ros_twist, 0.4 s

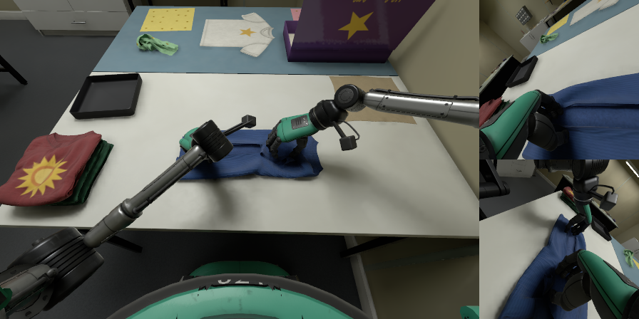R 454 -129 809, 0 2 -100, 4 100 2, 31, tips 15 24 124, 21 70 126, 4 70 125, -13 71 122, -28 72 109. L 459 99 798, 3 1 -100, -82 -57 -3, 31, tips 15 -24 125, 21 -70 125, 4 -70 125, -12 -71 122, -28 -73 109. Base. Head 0 51. Camera 121 0 1297, 54 0 -84, 0 -100 0

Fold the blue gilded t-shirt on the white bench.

right_twist: {linear: {x: -0.049, y: -0.003, z: -0.003}, angular: {x: 0.00, y: 0.00, z: 0.00}}
right_gripper: {position: 0.031}
right_thumb: {thumb_x: 0.000, thumb_y: 0.000, thumb_z: 0.000}
right_index: {index_x: 0.000, index_y: 0.000, index_z: 0.000}
right_middle: {middle_x: 0.000, middle_y: 0.000, middle_z: 0.000}
right_ring: {ring_x: 0.000, ring_y: 0.000, ring_z: 0.000}
right_little: {little_x: 0.000, little_y: 0.000, little_z: 0.000}
left_twist: {linear: {x: 0.000, y: 0.000, z: 0.000}, angular: {x: 0.00, y: 0.00, z: 0.00}}
left_gripper: {position: 0.032}
left_thumb: {thumb_x: 0.000, thumb_y: 0.000, thumb_z: 0.000}
left_index: {index_x: 0.000, index_y: 0.000, index_z: 0.000}
left_middle: {middle_x: 0.000, middle_y: 0.000, middle_z: 0.000}
left_ring: {ring_x: 0.000, ring_y: 0.000, ring_z: 0.000}
left_little: {little_x: 0.000, little_y: 0.000, little_z: 0.000}
cmd_vel: {linear: {x: 0.000, y: 0.000}, angular: {z: 0.000}}
head: {pan: 0.00, tilt: 0.00}
